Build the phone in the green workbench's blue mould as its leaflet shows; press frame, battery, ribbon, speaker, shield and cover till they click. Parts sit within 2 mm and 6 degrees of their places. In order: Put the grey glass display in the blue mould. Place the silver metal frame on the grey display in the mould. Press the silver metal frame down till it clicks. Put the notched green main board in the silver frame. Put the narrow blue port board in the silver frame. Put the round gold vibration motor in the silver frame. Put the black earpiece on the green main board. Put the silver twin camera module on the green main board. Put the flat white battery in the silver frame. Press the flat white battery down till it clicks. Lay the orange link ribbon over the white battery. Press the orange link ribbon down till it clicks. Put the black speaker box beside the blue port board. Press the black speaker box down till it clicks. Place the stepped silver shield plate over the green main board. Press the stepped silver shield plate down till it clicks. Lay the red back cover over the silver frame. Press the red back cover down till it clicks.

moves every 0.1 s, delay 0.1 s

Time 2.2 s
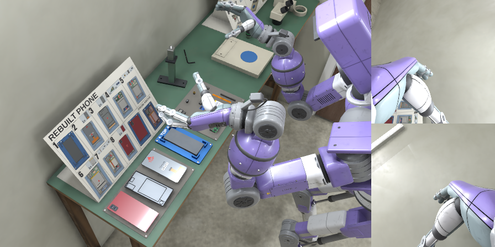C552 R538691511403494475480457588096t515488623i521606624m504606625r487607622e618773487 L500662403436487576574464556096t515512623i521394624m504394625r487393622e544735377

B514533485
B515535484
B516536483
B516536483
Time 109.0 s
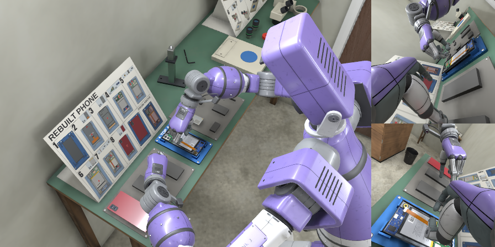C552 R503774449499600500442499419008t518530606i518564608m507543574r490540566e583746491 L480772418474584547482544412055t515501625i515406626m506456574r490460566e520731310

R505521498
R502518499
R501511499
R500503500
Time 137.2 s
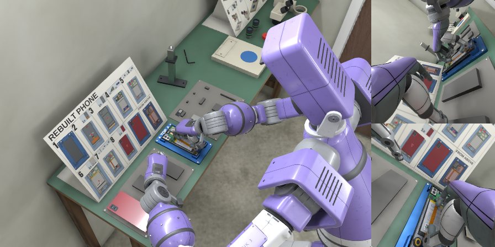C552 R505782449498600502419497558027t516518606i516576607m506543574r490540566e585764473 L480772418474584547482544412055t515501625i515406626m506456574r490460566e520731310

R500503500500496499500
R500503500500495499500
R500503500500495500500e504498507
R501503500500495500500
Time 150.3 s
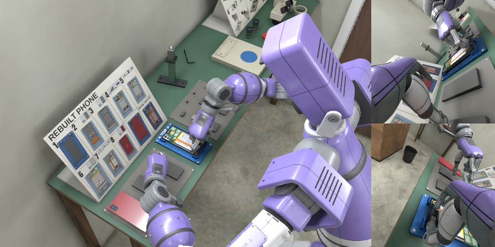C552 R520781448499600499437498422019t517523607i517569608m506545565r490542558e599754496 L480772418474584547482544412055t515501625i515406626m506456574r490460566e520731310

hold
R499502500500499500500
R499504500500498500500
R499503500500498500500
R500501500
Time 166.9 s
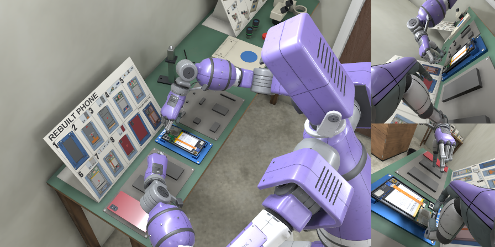C552 R495775465498600498447497415009t517530607i518564608m506544574r490540566e578742490 L480772418474584547482544412055t515501625i515406626m506456574r490460566e520731310

hold
hold
R500505497500498500500
R500510495500496500500
R499513494500495500500
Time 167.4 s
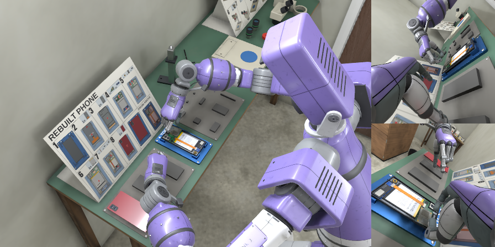C552 R495777464498600498450497414009t517530607i518564608m506544574r490540566e577742489 L480772418474584547482544412055t515501625i515406626m506456574r490460566e520731310

R499512495500495500500
R500510497500496500500
R500507499
R500505500
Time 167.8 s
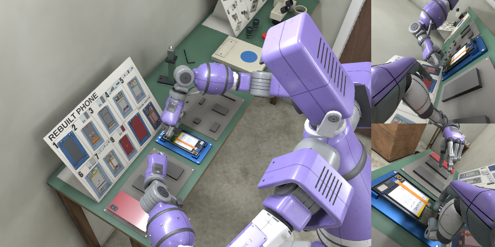C552 R495781462498600498455497411009t517530607i518564608m506544574r490540566e576743488 L480772418474584547482544412055t515501625i515406626m506456574r490460566e520731310

R500504500
hold
hold
R500501500500503500500
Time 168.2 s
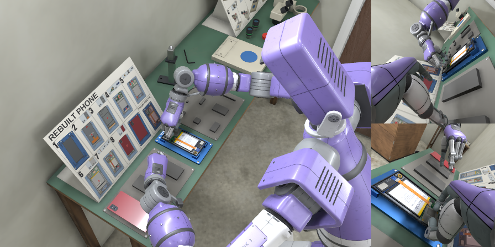C552 R495782462498600498455497411008t517531606i518564608m506544574r490540566e576743487 L480772418474584547482544412055t515501625i515406626m506456574r490460566e520731310

R500501500500505500500
R501501501500506500500t500499500
R500501501500505500500e504500505
hold
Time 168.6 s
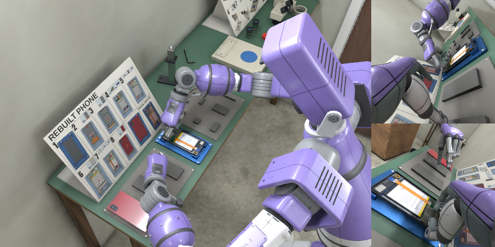C552 R495782462498600498448497415008t517531606i518564608m506544574r490540566e578744489 L480772418475584547482544412055t515501625i515406626m506456574r490460566e520731310

R500501500500501500500
R500504500
R500507500
R501510500
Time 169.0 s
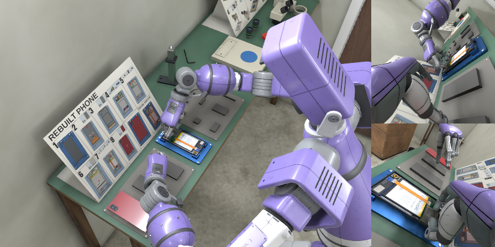C552 R495783462497600498447497415009t517530605i518563607m506544574r490540566e578744489 L480772418474584547482544412055t515501625i515406626m506456574r490460566e520731310

R501513500500500499500
R501515500t501499502
R501515500
R501515500i499500503
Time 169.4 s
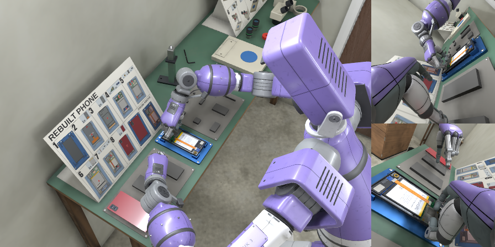C552 R495783462497600498447497415008t517531604i518564606m506544574r490540566e578744489 L480772418474584547482544412055t515501625i515406626m506456574r490460566e520731310

R501514500t501499503
R501509500
R501503501t501498504
R501496501i499501503
R501491501
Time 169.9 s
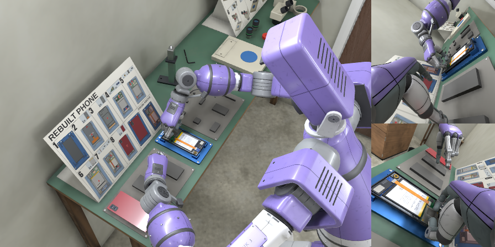C552 R495782462499600498447498415009t518530607i517564609m506544574r490540566e578744489 L480773418475584547482544412055t515501625i515406626m506456574r490460566e520731310

R500487502t500499501
R500487504t499501499i500500499
R500488505t499501498i500499498
R500490505t500501498
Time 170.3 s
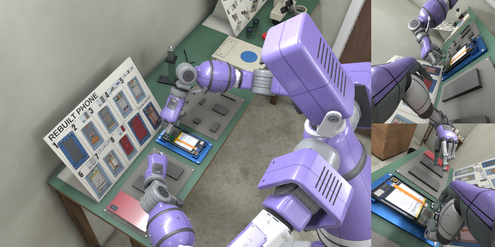C552 R495777464498600498447498415009t517530607i517564609m506544574r490540566e578742490 L480772418474584547482544412055t515501625i515406626m506456574r490460566e520731310

R500494503
hold
hold
R508495504499505503500 L496500489498503503500t500502500i500498500
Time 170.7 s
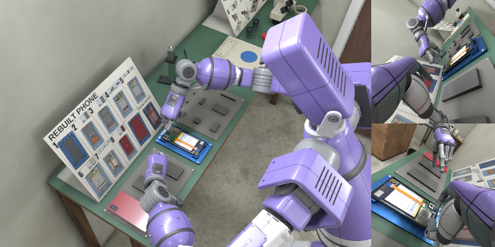C552 R495775465498600498447498415009t518530606i518563608m506544574r490540566e578741491 L480772418474584547482544412055t515501625i515406626m506456574r490460566e520731310

R518490509499510507500 L492499477494506507500
R530490515499515510500 L489499468491508509500
R538493518498518512500 L487499463490509510500
R543495521497521513500 L485500460489510511500e505481488
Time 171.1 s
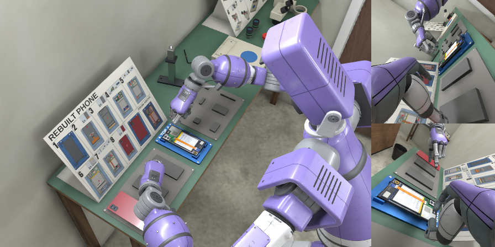C552 R506771471484599498431488428009t518530606i518563608m506544574r490540566e598748500 L475772405469586541467531411058t515503625i515403626m506456574r490460566e522726306

R545496522497522514500 L485500459489510512500e505481489
R546497522497522515500 L485500460489510511500e505482490
R545498520497521514500 L487502463490509510500
R541498519498519513500 L489504470492507508500
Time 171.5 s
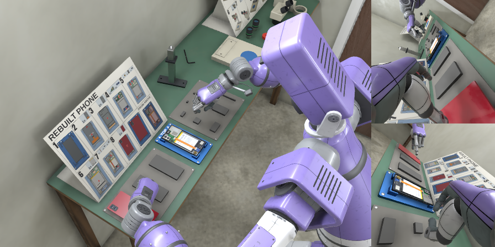C552 R525770480463593503417468455009t518530606i518563608m506544574r490540566e632751504 L469772388460585533451510414058t515503625i515403626m506456574r490460566e524718302

R536499517498518511500 L492505477493506507500
R527499513498514509500 L495504488
R519499509499509506500 L498502496498501501500
R510500505500505503500
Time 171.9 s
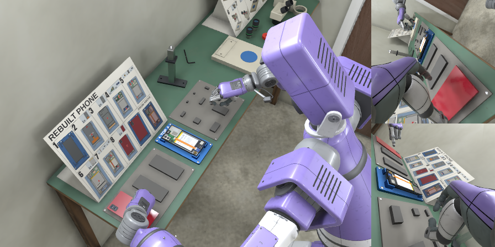C552 R536768485452587509415456472009t518530606i518563608m506544574r490540566e650749501 L466774381456585530445502416058t515503625i515403626m506456574r490460566e525717301

hold
hold
hold
hold
R500501500
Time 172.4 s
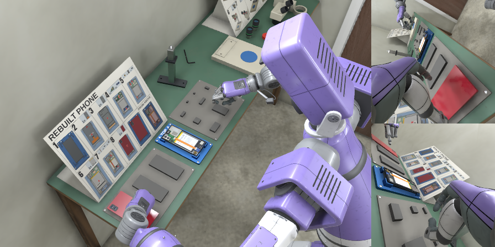C552 R538769486451586511415455475009t518530606i518563608m506544574r490540566e654749500 L466774381456585530445501416058t515503625i515403626m506456574r490460566e524717301

hold
R500501500
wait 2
L497506502500499500500
L494512504
L493517504
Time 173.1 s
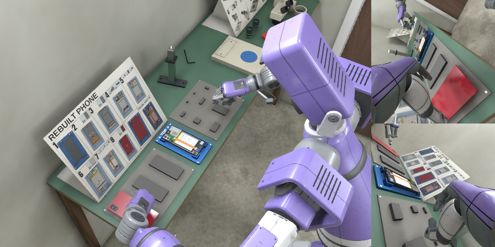C552 R538769486451587511415455475009t518530606i518563608m506544574r490540566e654749500 L465775382456585529446501416058t515503625i515403626m506456574r490460566e524719302

L494519503500499500500
L497517502
L499513501
hold
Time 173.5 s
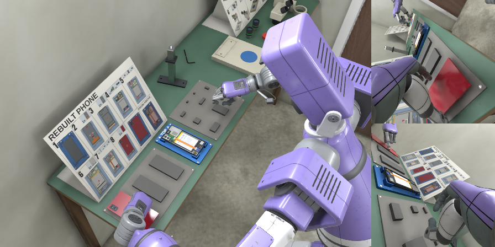C552 R538769486451587511415455475009t518530606i518563608m506544574r490540566e654749500 L463782383456585529447501415058t515503625i515403626m506456574r490460566e523723304

L500502500
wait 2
Lt500498500i500501500
Lt500496500i500503500
hold
Lt500496500i500503500
Lt500496500i500502500
Li500502500
Lt500497500i500502500
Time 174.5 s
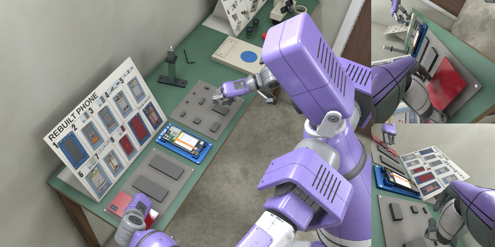C552 R538769486451587511415455475009t518530606i518563608m506544574r490540566e654749500 L463784383456585529447501415051t514498625i515408626m506456574r490460566e523724304

Lt500501500
Li500502500
Lt501497500i501501500
Lt501495500i501502500m500500497r500500498
Lr500500497
Lt500495500i500503500m500500497
L501500500m500500497r500500497
